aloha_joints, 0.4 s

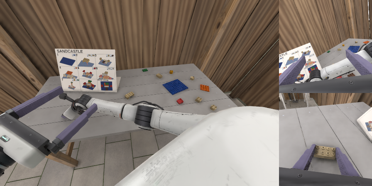R joints 50 -8 -50 44 -149 36 2, 683 122 22, 60 47 -64, 62 -79 -1, 62. L joints 9 16 -12 140 -125 63 -23, 425 7 315, 54 -83 -14, -84 -53 -14, 128. Torso joints 310. Base. Camera 137 -45 560, 58 -39 -72, -55 -83 0
[0.162, 0.282, -0.211, 2.452, -2.185, 1.106, -0.406, 1.00, 0.870, -0.145, -0.880, 0.765, -2.606, 0.625, 0.040, 0.49, 0.310, 0.000, 0.000, 0.000]

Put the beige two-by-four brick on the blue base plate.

[0.162, 0.281, -0.211, 2.452, -2.186, 1.107, -0.406, 1.00, 0.865, -0.107, -0.875, 0.878, -2.636, 0.704, 0.093, 0.41, 0.310, 0.000, 0.000, 0.000]
